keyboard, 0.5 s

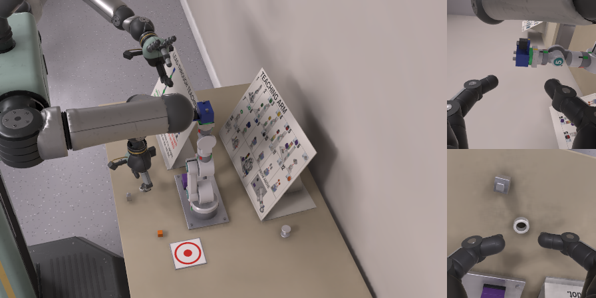R -226 1394 1233, 0 100 -1, -53 0 85, 33, tips 0 -26 129, 23 102 129, 0 24 131, -23 103 129. L -127 1010 1312, 41 0 -91, 1 100 1, 52, tips 0 35 145, 23 -103 129, 0 -34 147, -23 -102 129. Base. Camera 1432, 2 71 71, 100 -3 0

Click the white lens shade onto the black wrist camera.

R> d1 f32 w1 e1
